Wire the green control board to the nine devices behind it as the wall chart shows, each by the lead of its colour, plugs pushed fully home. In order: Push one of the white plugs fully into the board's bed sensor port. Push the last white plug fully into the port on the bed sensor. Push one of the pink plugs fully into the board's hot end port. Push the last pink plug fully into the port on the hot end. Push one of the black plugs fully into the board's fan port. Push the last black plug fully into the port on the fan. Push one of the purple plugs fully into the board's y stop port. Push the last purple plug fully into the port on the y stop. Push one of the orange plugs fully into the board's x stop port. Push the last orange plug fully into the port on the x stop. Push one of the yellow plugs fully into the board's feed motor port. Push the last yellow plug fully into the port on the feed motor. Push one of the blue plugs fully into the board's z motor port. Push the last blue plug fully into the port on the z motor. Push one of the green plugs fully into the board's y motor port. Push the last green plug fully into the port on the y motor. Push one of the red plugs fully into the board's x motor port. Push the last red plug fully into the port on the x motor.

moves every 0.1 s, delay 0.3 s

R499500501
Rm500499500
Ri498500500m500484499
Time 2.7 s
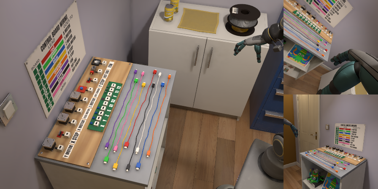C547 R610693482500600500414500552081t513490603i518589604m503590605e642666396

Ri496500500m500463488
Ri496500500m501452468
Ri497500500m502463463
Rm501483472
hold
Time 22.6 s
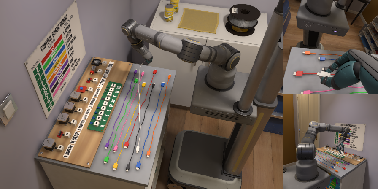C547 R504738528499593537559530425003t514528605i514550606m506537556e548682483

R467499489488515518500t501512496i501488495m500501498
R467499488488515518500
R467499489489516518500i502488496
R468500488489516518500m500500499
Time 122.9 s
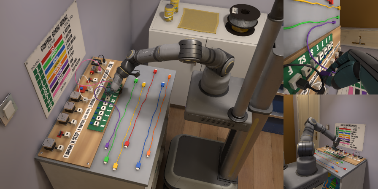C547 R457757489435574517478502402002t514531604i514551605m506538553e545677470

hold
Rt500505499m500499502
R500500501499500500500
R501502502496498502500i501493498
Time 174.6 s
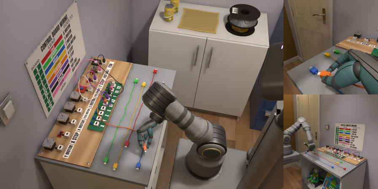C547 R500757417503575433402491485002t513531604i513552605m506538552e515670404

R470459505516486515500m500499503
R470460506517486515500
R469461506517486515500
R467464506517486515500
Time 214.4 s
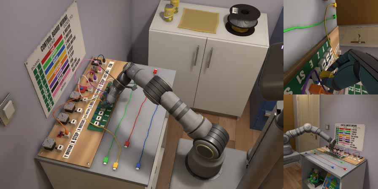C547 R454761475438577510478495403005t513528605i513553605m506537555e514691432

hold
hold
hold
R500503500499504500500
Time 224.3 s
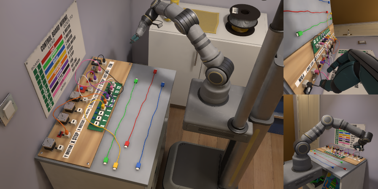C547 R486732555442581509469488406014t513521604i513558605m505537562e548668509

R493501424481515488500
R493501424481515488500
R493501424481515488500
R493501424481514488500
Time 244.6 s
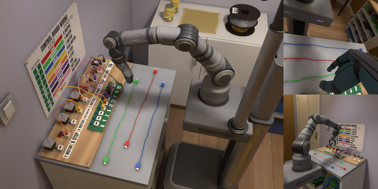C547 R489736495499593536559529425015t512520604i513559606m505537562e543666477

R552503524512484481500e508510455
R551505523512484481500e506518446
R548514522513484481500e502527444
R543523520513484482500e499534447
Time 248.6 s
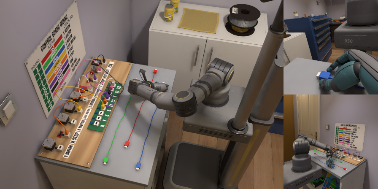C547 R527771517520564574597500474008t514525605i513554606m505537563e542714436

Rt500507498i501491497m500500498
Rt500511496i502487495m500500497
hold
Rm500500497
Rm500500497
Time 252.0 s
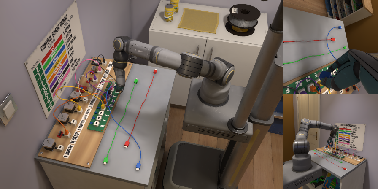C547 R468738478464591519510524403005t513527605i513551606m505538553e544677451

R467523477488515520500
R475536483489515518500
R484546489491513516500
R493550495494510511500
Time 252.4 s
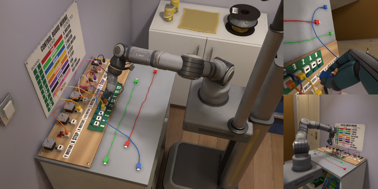C547 R456740469449584516489512401005t513527605i513551606m505538553e545679449

R498547499e491520493
R500534501
R501520501t501508498i501492498
Rt501505499i501495499m500500501
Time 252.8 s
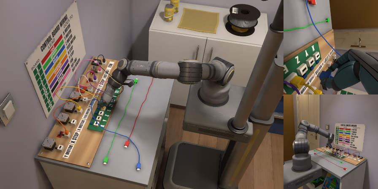C547 R451755466439578515477501403005t513526605i513551606m505538553e543683447

Rt501506498m500499502
hold
Rm500500502
hold
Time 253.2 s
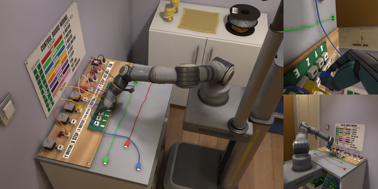C547 R451759466439577516476501403006t513526605i513552606m505537554e542686446

hold
R501501501499499501500
R502503501498499502500
R503504501497499503500
hold
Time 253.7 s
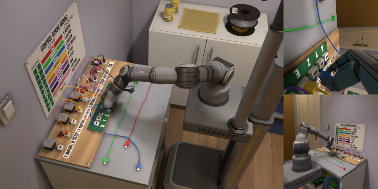C547 R451759466439578516476501403006t513527604i513552606m505537555e542686446

hold
R500500501
hold
hold
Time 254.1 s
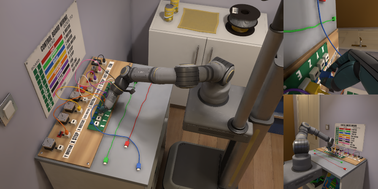C547 R452760466437576513477498403006t513527604i513552606m505537555e541686446

R500500501499499500500
R500500501497498501500i501493498
R500502502496499501500
R500503502496501501500
R500504501496506500500
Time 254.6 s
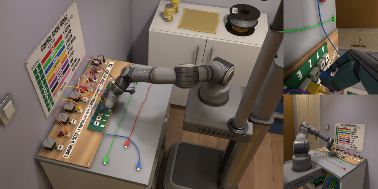C547 R452760466436576512478497402006t513527604i513552606m505537555e541686447

R500503500496509500500
R500503501497502500500
R500503503497493501500t502508498i501492497
R500503503498493501500t503509498i501491497m500500499
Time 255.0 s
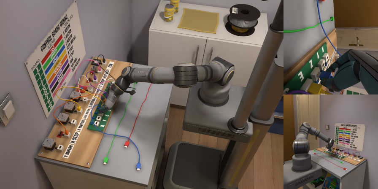C547 R452761466436576511474493404006t513526604i513552606m505538555e541686447

R500503502498498501500t503510498i501490497m500500498
R500503501498502500500t503510497i502488496
Rt503511497i502487496
Rt503512496i502486495m500500499
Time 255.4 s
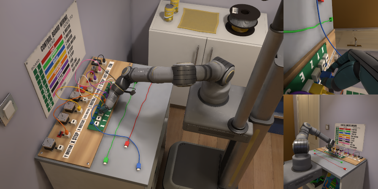C547 R452761466435576507478490403005t512527604i513552606m505538554e539687449

hold
hold
R499502501499504500500t504513496i503485495
R499503501497507500500
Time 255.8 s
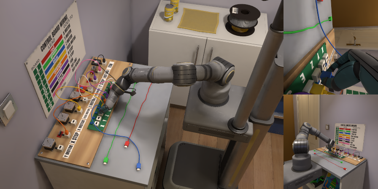C547 R452761466435576507476489404004t512528604i513552606m505538553e539686449

R499504502496508500500
R500505502496507500500i502484495
R500505502497502500500
R500505502497498501500
Re495507501
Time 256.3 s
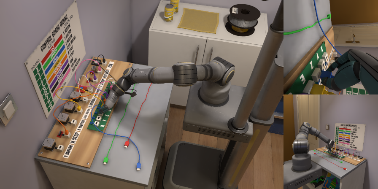C547 R452762467435576509470486406004t512528604i514552606m505538553e540686448

R499505502499498500500
hold
hold
Rt506513496i502484494
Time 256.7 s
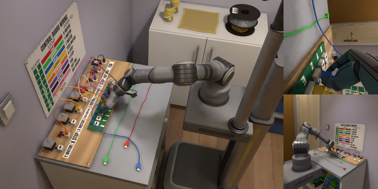C547 R452762467434575506471483406004t512528604i513552606m505538553e539687449

hold
Rt506514496i503483494
Rt506515495
R498505501500501499500
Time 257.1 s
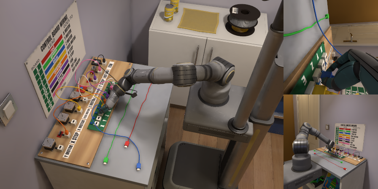C547 R452762467434575506471483406004t512528604i513552606m505538553e539687449

R498506501500502499500
R498506501500503499500
R498506502500500500500
R498507502500497500500
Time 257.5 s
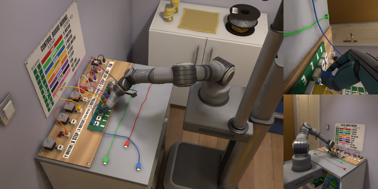C547 R452762467434575506471483406004t512528604i513552606m505538553e539687449

R499506502500496500500
hold
R498506502500498499500
hold
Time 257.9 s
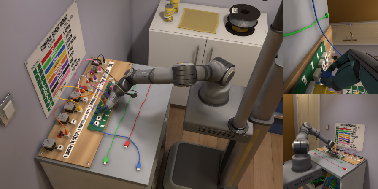C547 R452762467434575506471482406004t512528604i513552606m505538553e539687449

hold
hold
R498507501500499499500t507517494i503479492
R497508501t507521491i504475489
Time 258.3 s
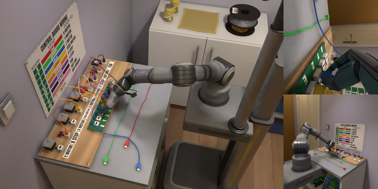C547 R452762467434575505473482405004t512528604i513552606m505538553e538687449

R497510501t507522491
R497510501
R497510501
hold
hold
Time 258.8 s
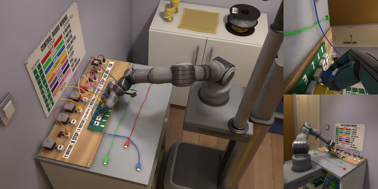C547 R452763467434575504474482405003t513529604i513552606m505538553e538688450

R498503500505497499500t507520492i504476490
R498500498510495498500t506514495i503483494
R498500498510495498500t502505499i501494499
R498500499507497498500t499500500i499500500
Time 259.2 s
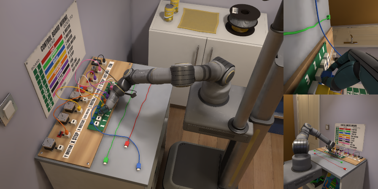C547 R452763467434575504474482405003t513529604i513552606m505538553e538688449

Rt499499500i499501500
Rt499499500i499502500
Rt499498499i500503499
hold
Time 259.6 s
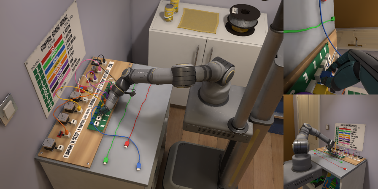C547 R452763466435576508478492403006t513527604i513553606m505538553e539688448

hold
R500499500t499498500i500501500
R508487497499500499500
R517474493497502498500t499494500i500505500m500500502e520479494
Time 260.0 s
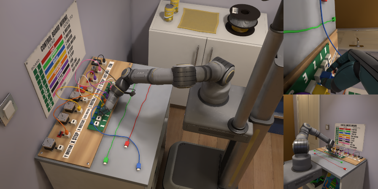C547 R452763466436576509478493403008t513526604i513555605m505538553e539688448

R521464489492505494500t500494501i500504500m500500505
R520461486488509490500i500502500m500499506
R516460485484512487500t501499501m500499506
R514461484483514486500t500501500m500500504
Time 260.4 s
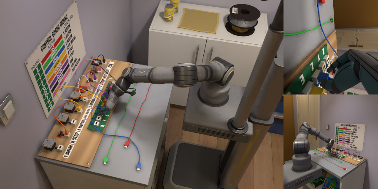C547 R455759465437577508477491403014t512522604i513558606m505537554e544683447

R515464481482514486500m500500503
R517469477482514485500t500501500e528475505
R519475473482514485500e528479503
R521482469482514485500m500500501
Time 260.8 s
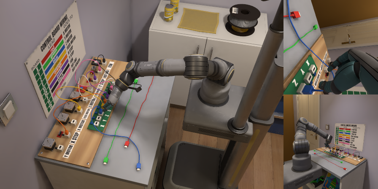C547 R461745459449586501461479411016t513519604i513559606m506537561e552672449

R522488467482514485500
R523494467482514485500
R524497466482514485500
R524499466482514486500
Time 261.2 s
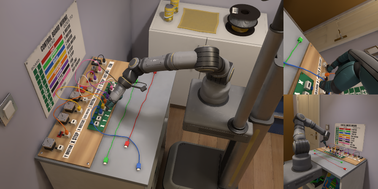C547 R468739449463592491444470423015t513520605i513559606m506536562e561666450

R524499466483514486500e522489507
R524500466483514485500e520490507
R525500466482514485500e519490508
R525500466482514485500e517490509
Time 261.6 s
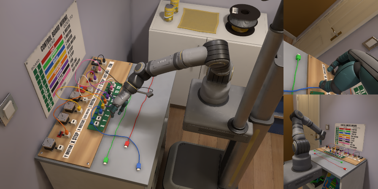C547 R474738439474594479430466437015t513520605i513559606m506536562e568661452

R525501467482514485500e516491510
R524502467482514485500e514493509
R524505467482514485500e512496504
R523510468482514486500
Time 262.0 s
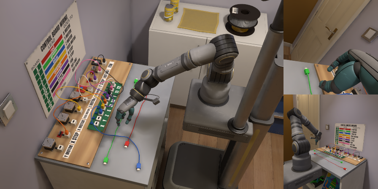C547 R483738426485591462415469458015t513520605i513559606m506536562e574658454

R521519472482514486500
R518527476483514486500
R514534482483514485500
R511539487482514485500e492524467
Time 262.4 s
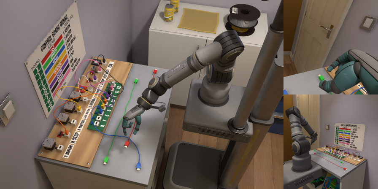C547 R490740416491585448406475475015t513520605i513559606m506536562e577658454

R508543492482514485500
R506544494483514486500
R505542496486511489500
R504537497490508493500
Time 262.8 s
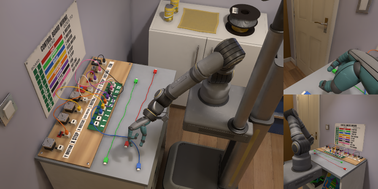C547 R495752409496573432401490495015t513520605i513559606m506536562e575664445

R503526498e493521482
R502514499498502498500e498513489
hold
R500501501
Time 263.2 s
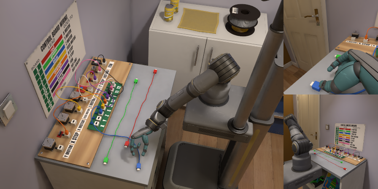C547 R496764407495565424400499506015t513520605i513559606m506536562e571673437

hold
hold
R499504493
R499509485
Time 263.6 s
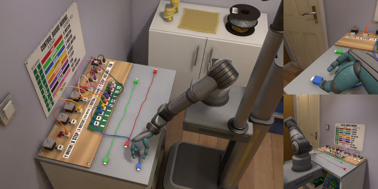C547 R497765407495565424400500507015t513520605i513559606m506536562e571674436

R499517483
R500520485
R500517492
hold
hold
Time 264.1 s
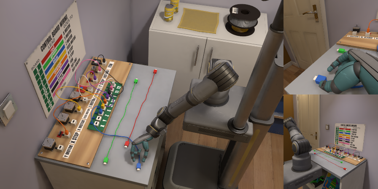C547 R497768403495565424400500506015t513520605i513559606m506536562e571678433

R500502500t500503500i500497500
R500502500500500500500t499505500i500494500
hold
Rt499505500i500494500
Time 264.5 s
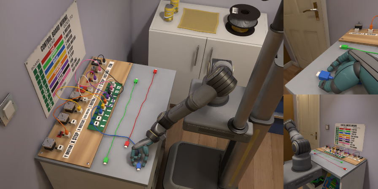C547 R496771401495564424400500507015t514520605i513559606m506536562e570680432

Rt499505500i500493500
Rt499505500i500493500
Rt499506499i500492499
Rt499504499i500493498
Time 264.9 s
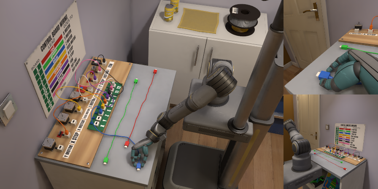C547 R496771401494564424400500507007t514525605i513554606m506536562e570680431

Rt500508497i501490496m500500498
Rt500512496i502486495m500500497
hold
Rm500500497
